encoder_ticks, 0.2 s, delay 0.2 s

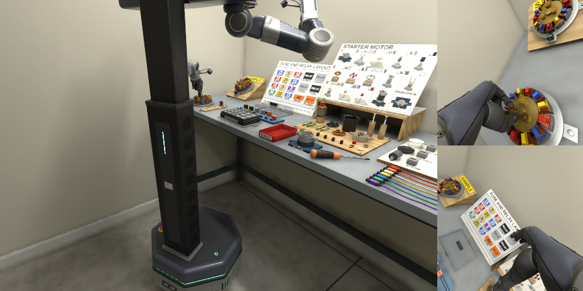R joints 73 77 -49 103 70 -98 17, 462 -373 1237, 0 0 -100, 100 0 0, 96, tips 15 -12 123, 21 106 124, 4 106 125, -13 107 122, -28 104 102. L joints -25 3 29 103 -14 -67 19, 483 261 922, 6 3 -100, -92 -39 -7, 3, tips 17 -34 124, 16 -59 125, 7 -44 64, -10 -41 57, -22 -41 52. Torso joints 701. Base. Camera -859 -659 1267, 79 46 -40, 50 -87 -1
2875,2923,1494,3218,2848,937,2240,96,15,-12,123,21,106,124,4,106,125,-13,107,122,-28,104,102,1768,2085,2381,3218,1886,1288,2262,3,17,-34,124,16,-59,125,7,-44,64,-10,-41,57,-22,-41,52,701,0,0,2048

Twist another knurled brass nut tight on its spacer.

2874,2923,1494,3218,2848,937,2240,96,15,-12,123,21,106,124,4,106,125,-13,107,122,-28,104,102,1809,2083,2404,3223,2021,1306,2066,0,18,-60,112,21,-31,112,7,-45,62,-11,-43,56,-22,-41,51,701,0,0,2048
